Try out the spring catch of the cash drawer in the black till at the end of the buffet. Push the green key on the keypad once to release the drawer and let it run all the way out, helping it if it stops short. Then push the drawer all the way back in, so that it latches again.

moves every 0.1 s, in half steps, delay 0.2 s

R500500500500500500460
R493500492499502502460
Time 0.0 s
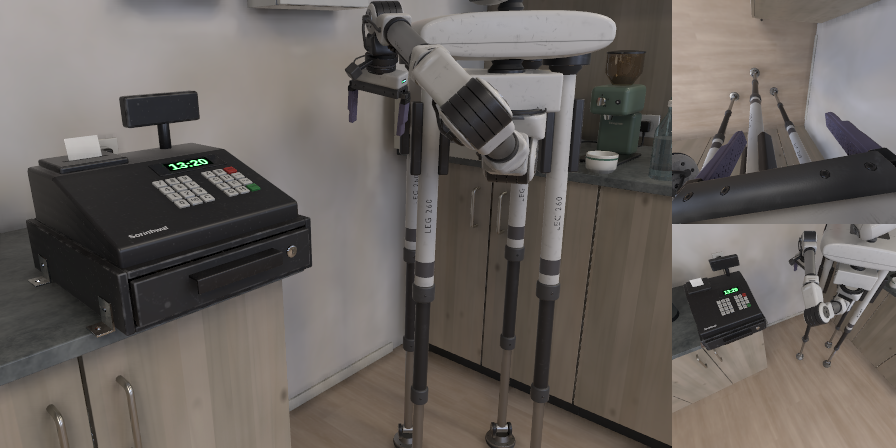C518 R526543571495597525416482552110e559526479

R485500477494508508460
R473500458489514514460
R463498444486518517460
R456498434483520522460e523510485
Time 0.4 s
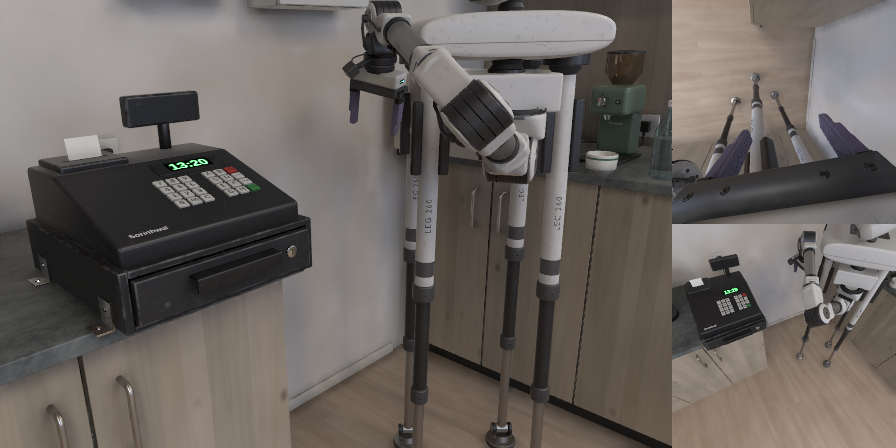C518 R524543567492597523419480555086e559527478

R455498430482522524460e537502483
R454496428482522524460e549492484
R452496429480522523460e551492483
R452496429480522523468e539504484
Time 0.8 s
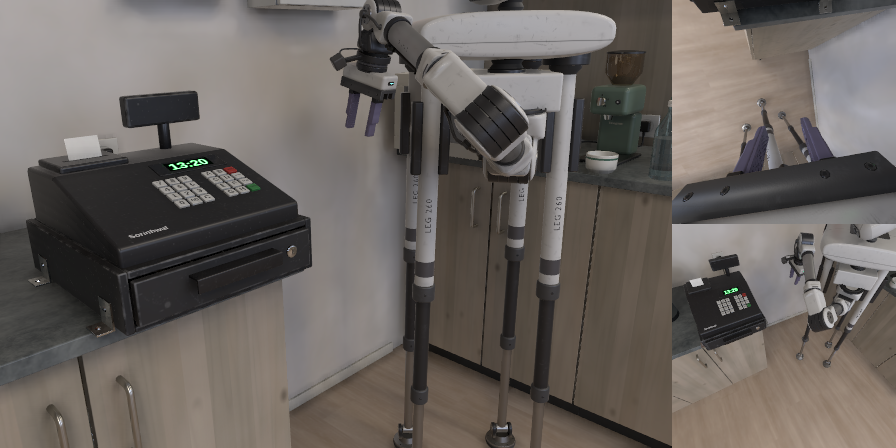C518 R515543553480597513432476570039e564529475

R453496430482522524500e546504485
R452496429482522524500e546506485
R452494429480522525500
R453494430482524524500
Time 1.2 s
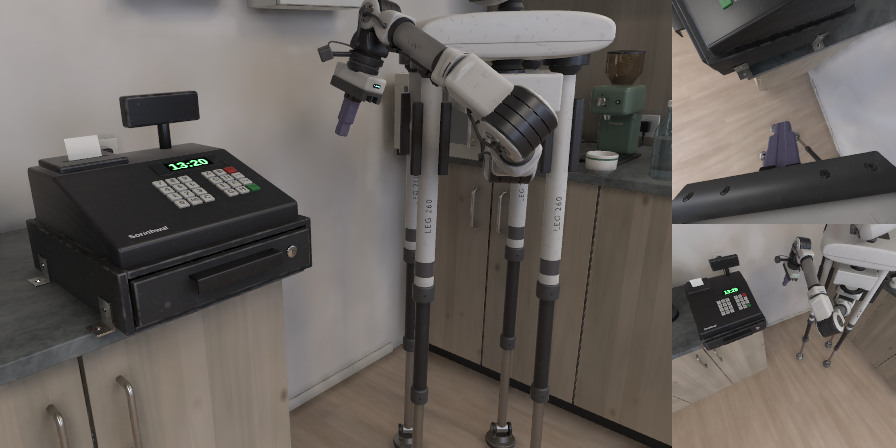C518 R505542538465594505449477583000e574529472

R453496432482524524500
R453496430482522524500
R451494433480522523500
R451494433480522523500
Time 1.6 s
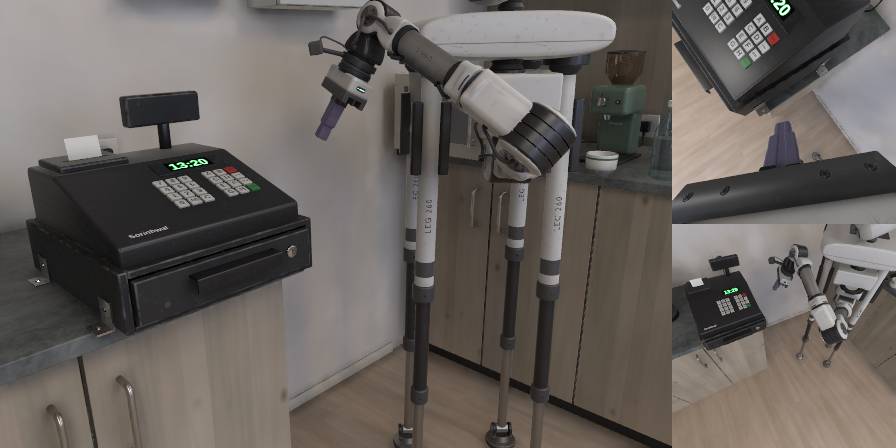C518 R495541523450587500468482593000e580535468

R453494432482522524500e513550488
R456494434484522523500
R457494438483520522500
R465496452484516517500
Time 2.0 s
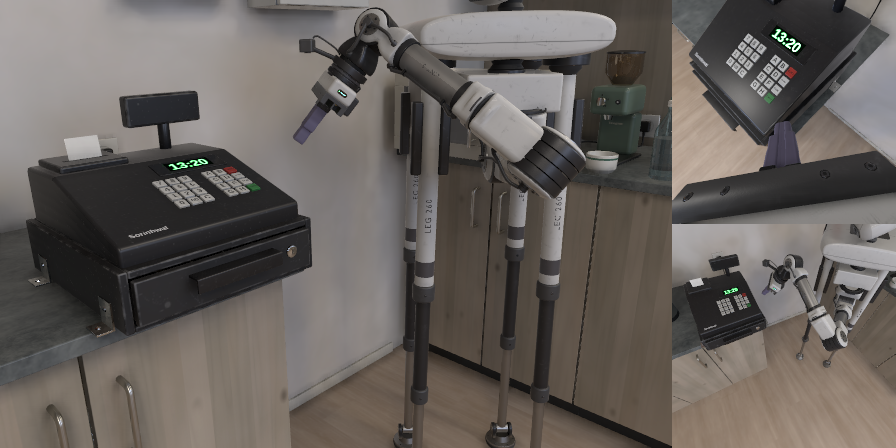C518 R485539509436577498486491599000e583543466

R476498467489512514500
R486498479494508508500
R492498488
hold
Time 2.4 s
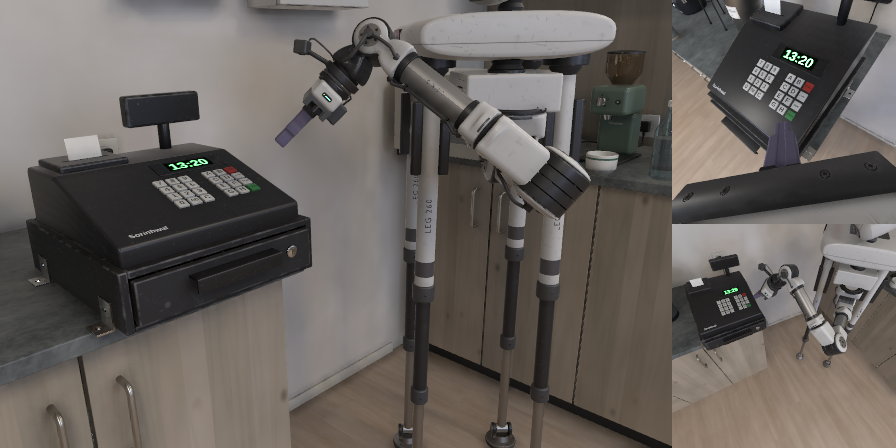C518 R478539500428569499498499600000e585551464

hold
R498502501
R487514500
R473528500
R460540499
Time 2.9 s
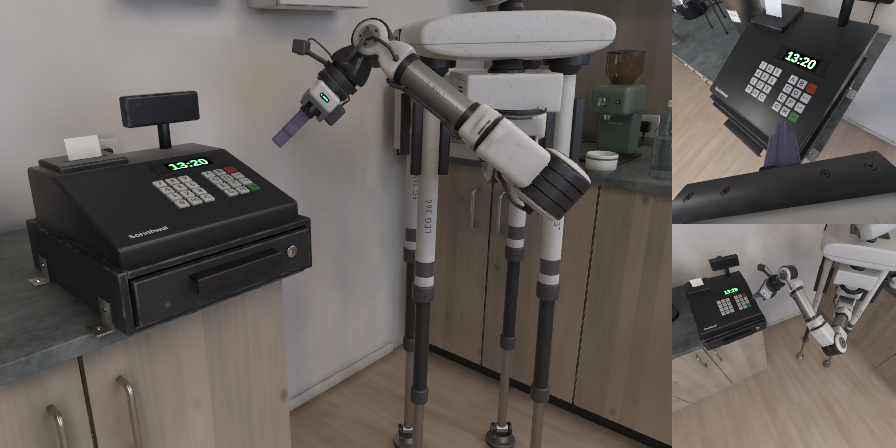C518 R477538499427569499499500600000e585552464

R456546500
R461546501e476532503
R467544501e478530502
R476538505
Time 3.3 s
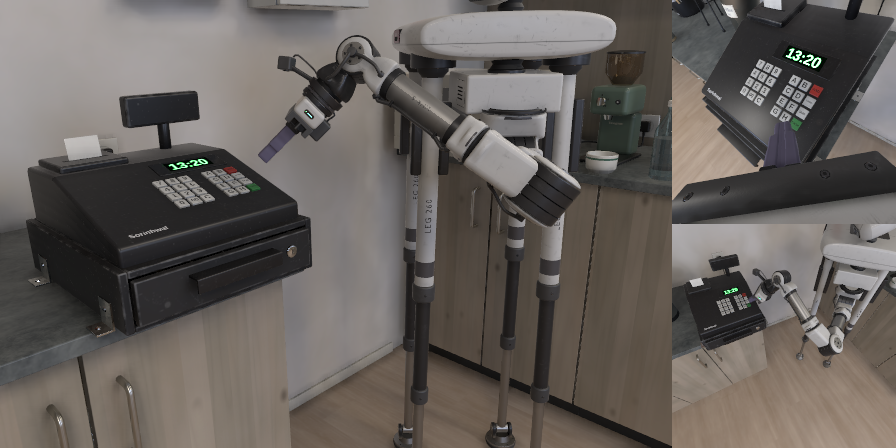C518 R470546498428569499499500600000e581555465

R485534506
R492530507
R493526506
R497516505
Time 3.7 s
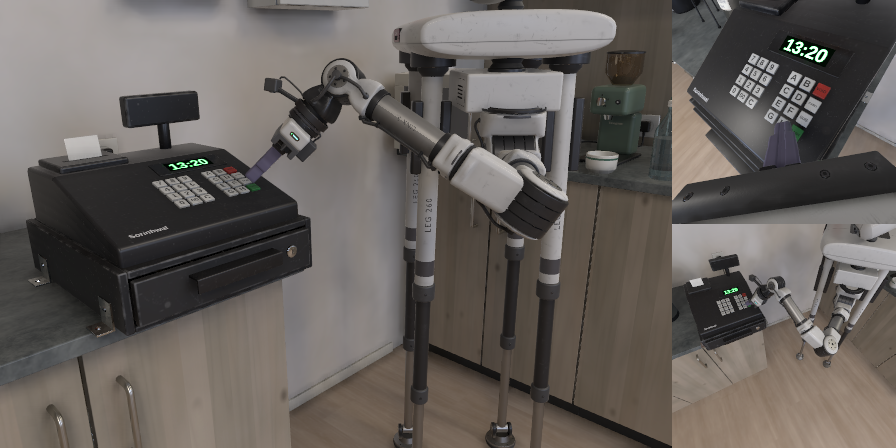C518 R464554499427569499499500600000e578560465

R499506502
R502492499500502500500
R507476494500500500500
R519464480499494498500
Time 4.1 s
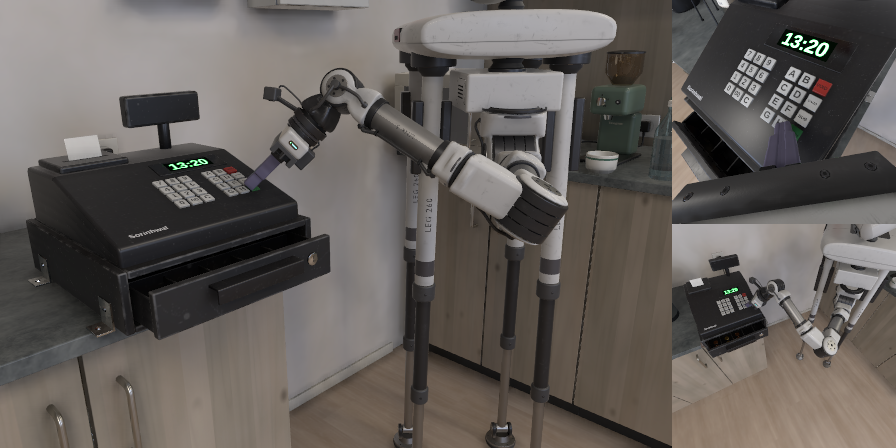C518 R464557499427568499498500600000e578562465

R532462466499488498500
R542478457500484500500
R543498454500480500500
R536508460501482498500
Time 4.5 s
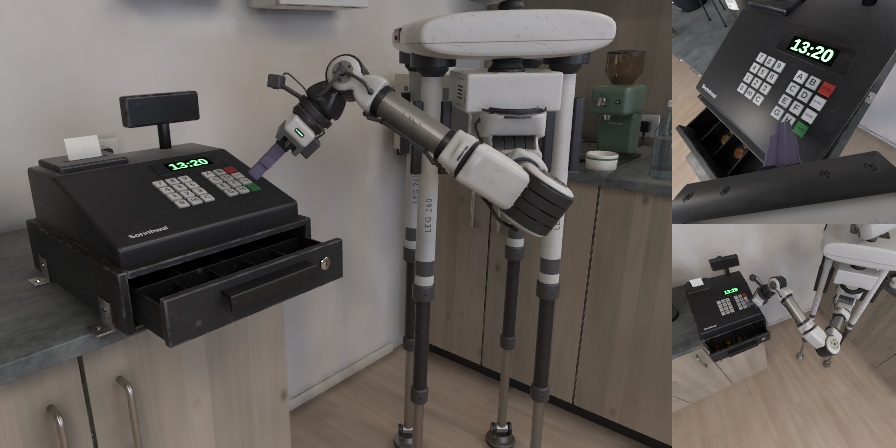C518 R467551496427569496495500600000e581558465

R525506472501486498500
R513504486
R505502494
hold
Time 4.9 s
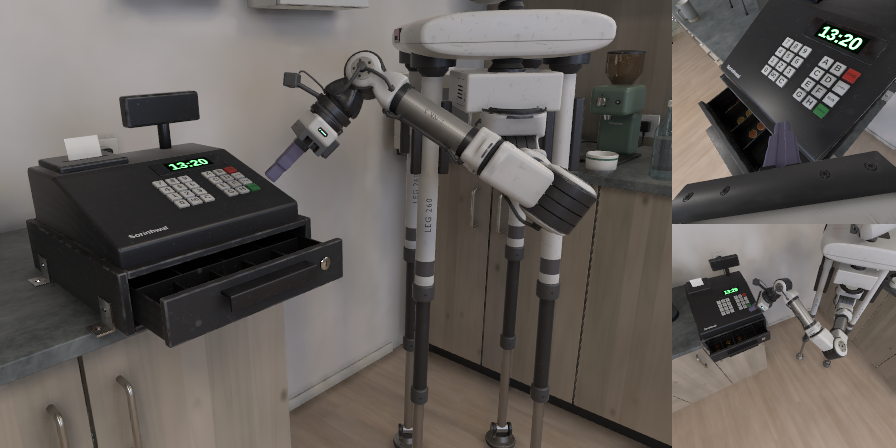C518 R475551488429569488482499598000e588558463

hold
R510516491500494500500
R520534477500488500500
R532554466500482500500
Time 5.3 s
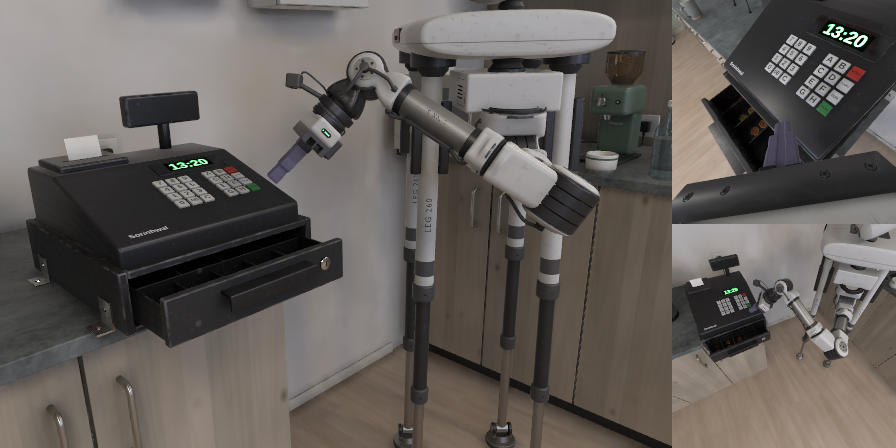C518 R476551487429569487481500598000e589558463

R537566462499480498500e546542499
R533574470499484498500e540548503
R523574479499488498500e530550504
R511568488e524546505
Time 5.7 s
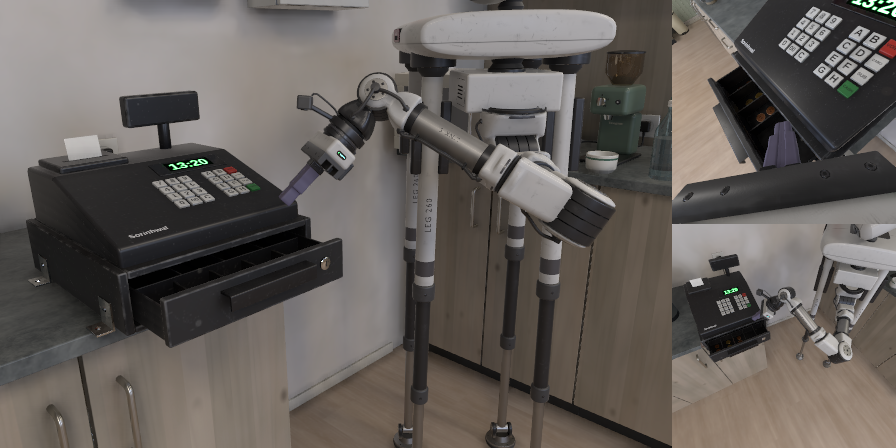C518 R482562481431569479470500595000e597564463

R505562494
R513546488500500500500
R524532476
R534514465500498500500
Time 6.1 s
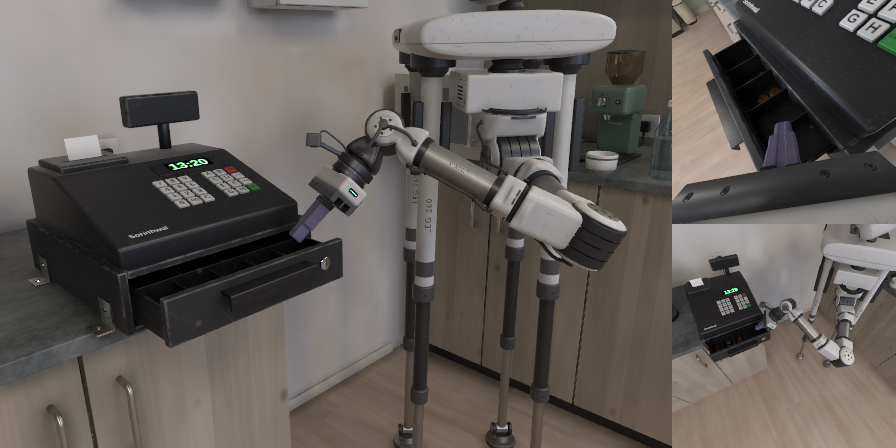C518 R485576477433570475465500594000e602574465

R540504457500494500500
R554500443501490502500
R564500433501488502500
R570500427499486502500
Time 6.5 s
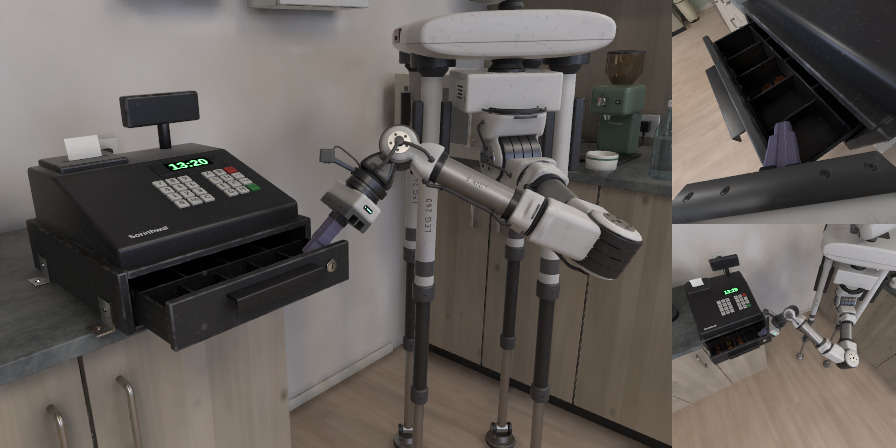C518 R491581471433570474463500593000e611578466

R570500427498486501500
R570500427498486501500
R570500427501486502500
R569500430501488502500
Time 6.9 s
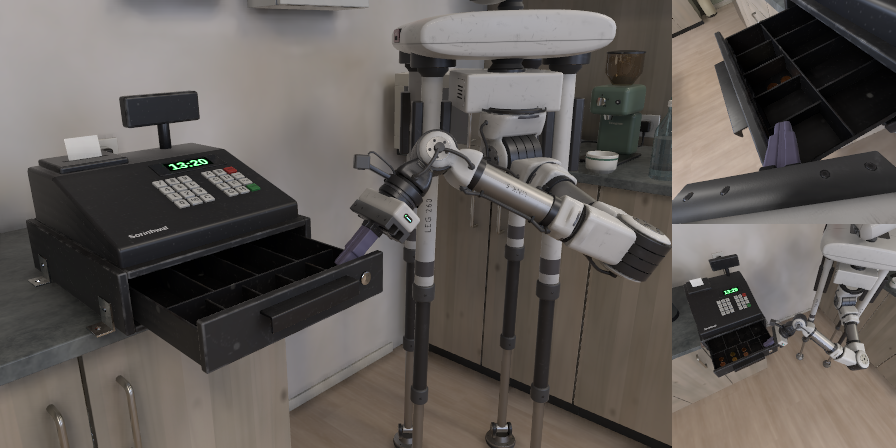C518 R505581456435569467455500589000e625581471

R566500433499488502500
R553500445498490501500
R540500457500492500500
R528500469
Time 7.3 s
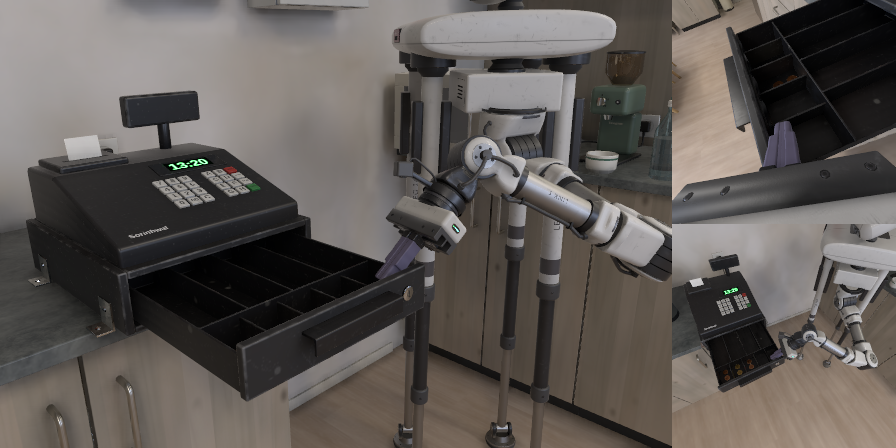C518 R520581441438568461447500585000e636584476

R522500477
R513500488
hold
hold
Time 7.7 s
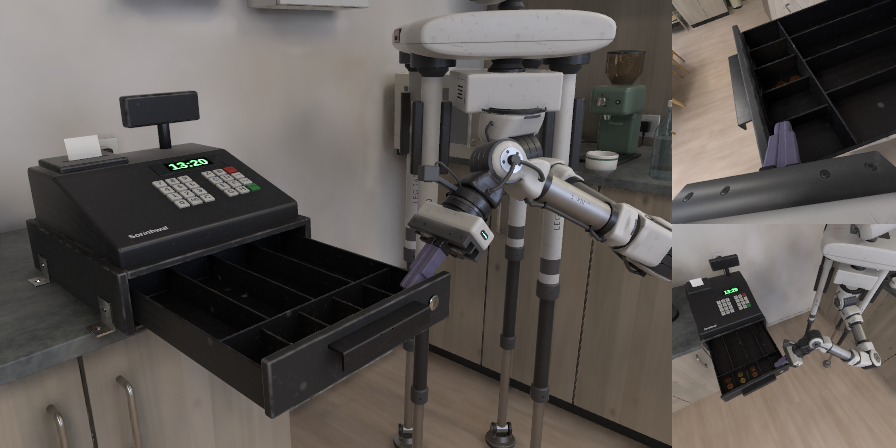C518 R526580435438567459444499583000e640584478

R507478494
R504456491498500501500
R505446467499508502500
R506456442499520502500
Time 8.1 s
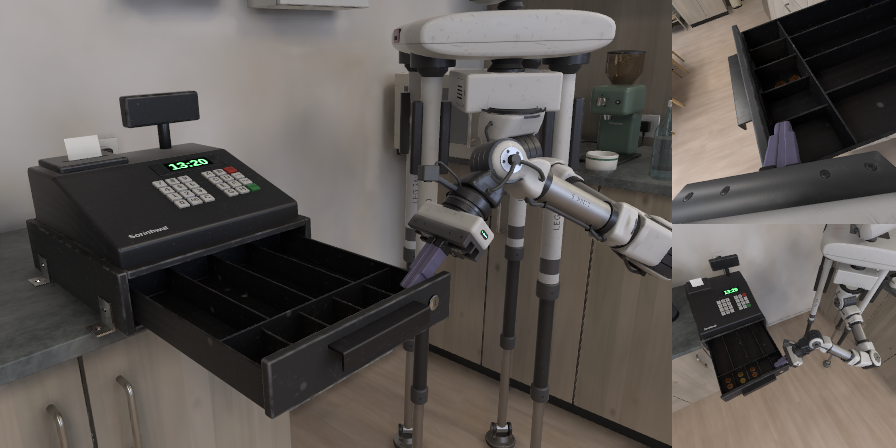C518 R526579434439568459444500583000e640583478

R511476416499526502500e485498490
R514498406497528505500
R516524412497524505500
R511544432497520503500
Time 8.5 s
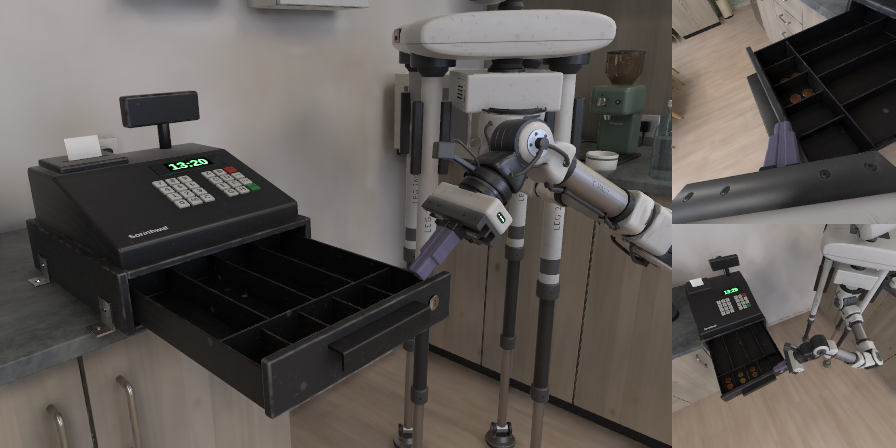C518 R528570423433566466454500589000e638579476

R503560466
R493562496498504501500
R479542521
R468516534
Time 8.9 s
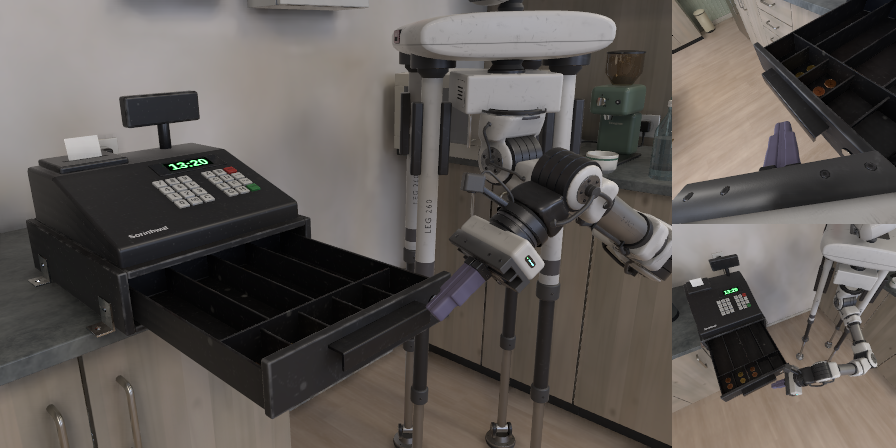C518 R530578409428564475467500594000e635584475

R454502549500502500500
R441498561500508500500
R430498573500510500500
R424498576500510500500
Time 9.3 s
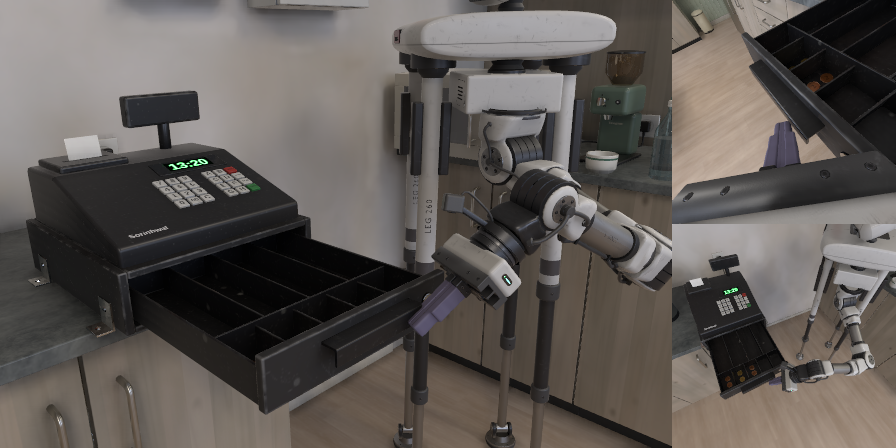C518 R524584415427564475468500595000e634588476

R423498579500512500500
R424498581502512499500e456498484
R422498581502512499500e451498483
R424498581500510500500e449496484
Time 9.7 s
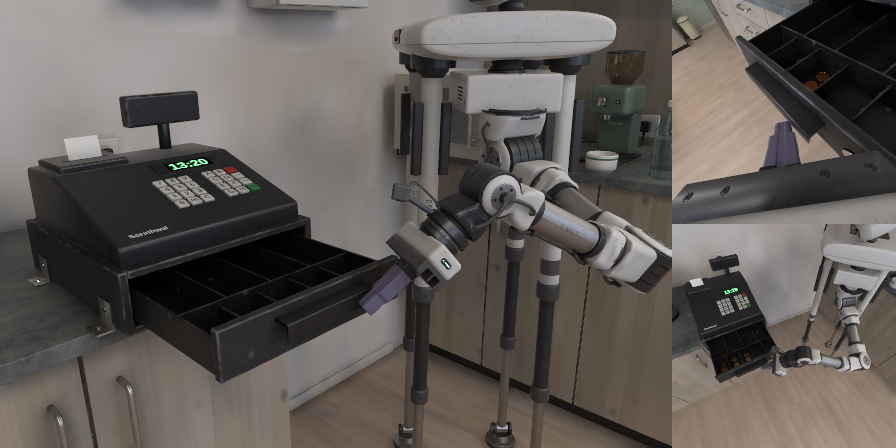C518 R509584430426564480475500597000e628587473

R423498579500510500500e447494484
R425498578500512500500e444492485
R430498573500512500500
R438498566500508500500
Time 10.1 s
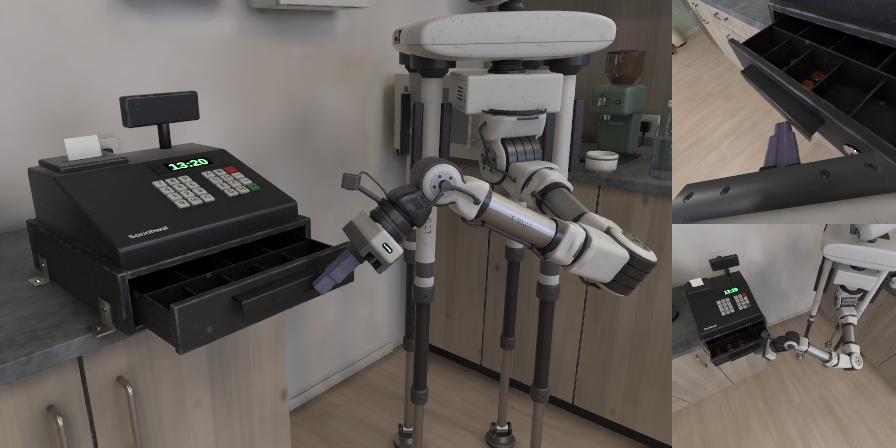C518 R492584447425565486482500598000e617586470

R452498551500506500500
R465498537
R474500526
R478502523
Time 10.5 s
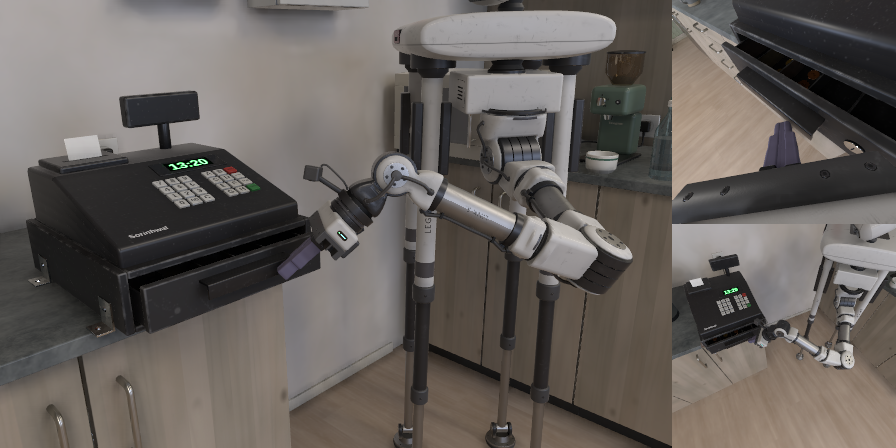C518 R479583461425565491488500599000e606584467

R484502517
hold
hold
R507498496501502502540
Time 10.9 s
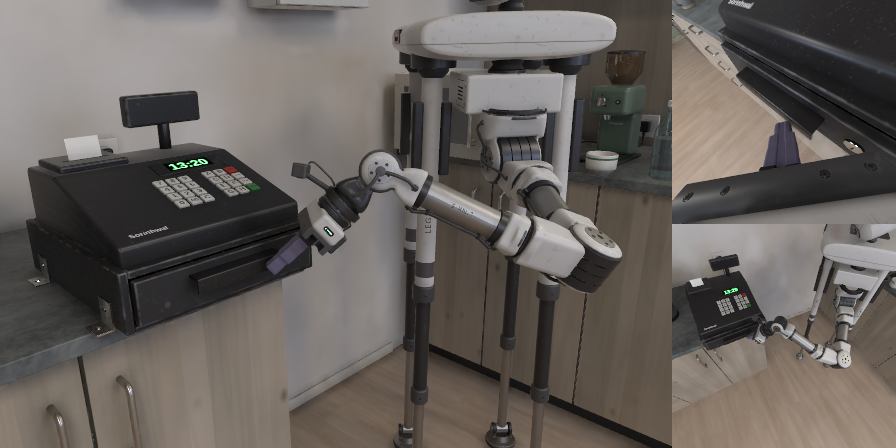C518 R475583465425565491488501599000e602583467

R522492483501502502540
R546484466500500500540
R563478459502500499540
R570466461502500499540
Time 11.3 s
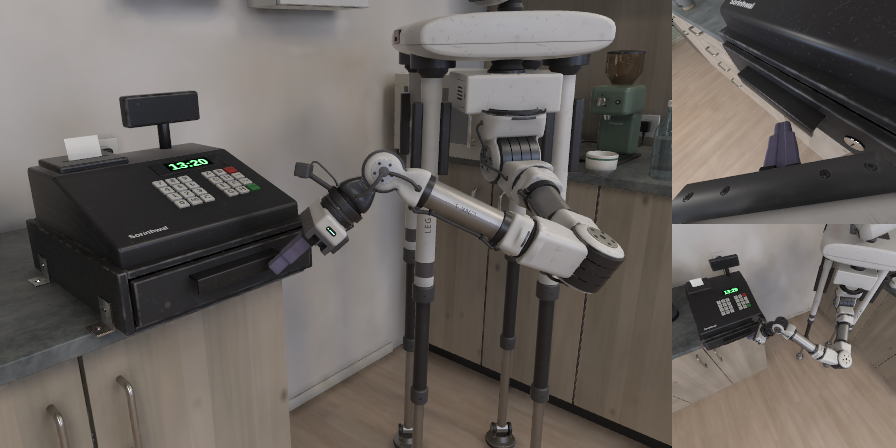C518 R477583464424565491489501599000e604583467

R572456467500500500540
R566450475500500500540
R557452481500500500540
R542462488500500500540
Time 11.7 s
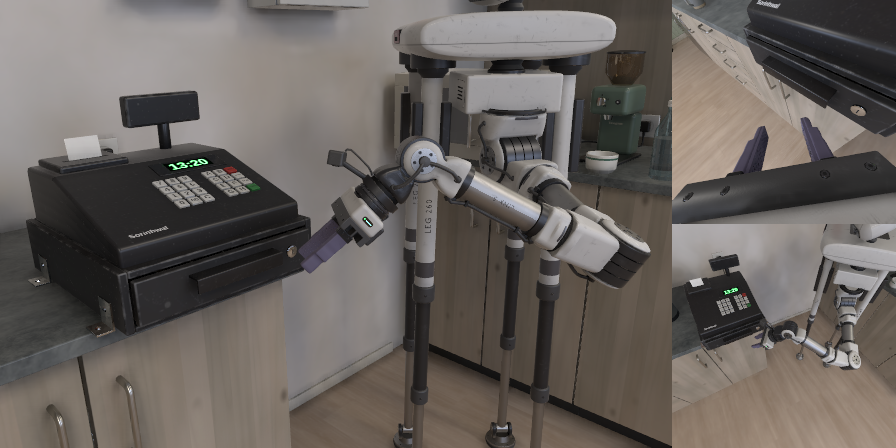C518 R491576456424565491489500599053e615582468

R531474491500500500528
R515486496
hold
R500500500
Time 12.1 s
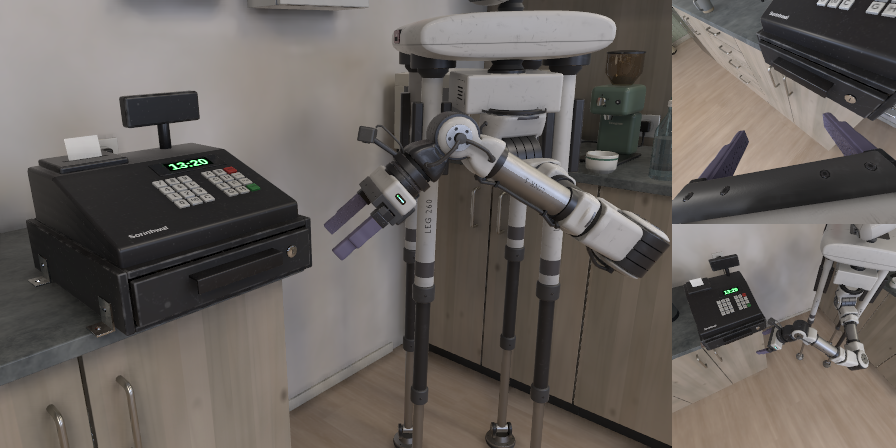C518 R501568453424565491489500599110e622578469

hold
hold
hold
hold
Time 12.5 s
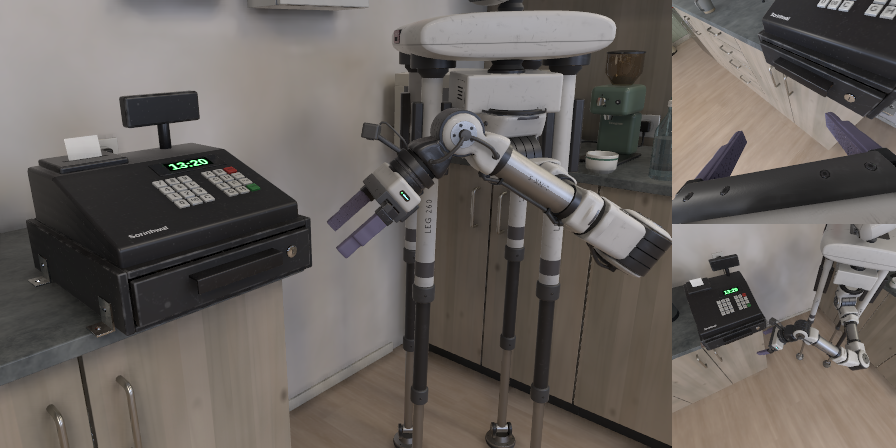C518 R502567453424565491489500599110e623578469

hold
hold
hold
hold
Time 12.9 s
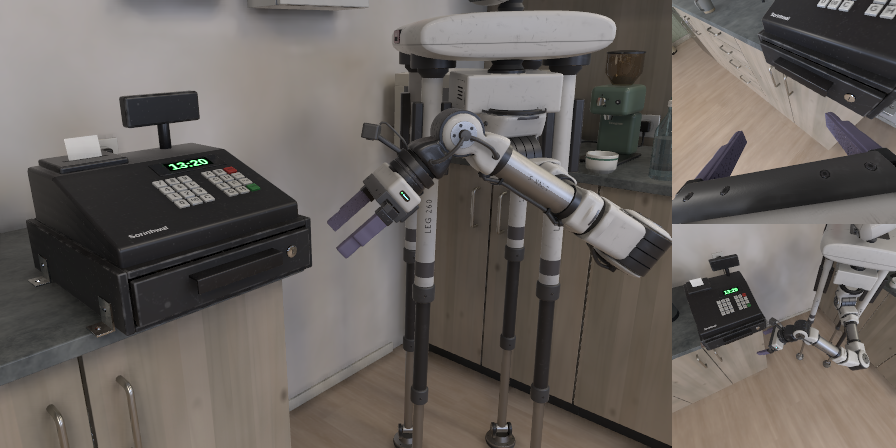C518 R502567453424565491489500599110e622578469

done
